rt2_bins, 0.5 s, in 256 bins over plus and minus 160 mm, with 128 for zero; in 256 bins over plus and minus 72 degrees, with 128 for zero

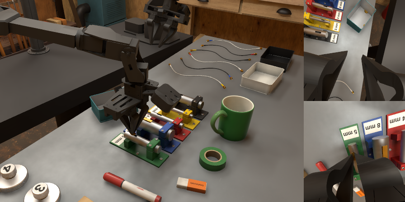R 510 -160 59, 0 0 -100, -11 99 0, 4. L 350 115 160, -3 -43 -90, -100 -5 6, 31. Camera 885 -531 476, -55 64 -54, 76 65 1

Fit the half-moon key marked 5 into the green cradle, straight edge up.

0 131 129 124 127 128 128 255 128 128 128 128 128 128 137
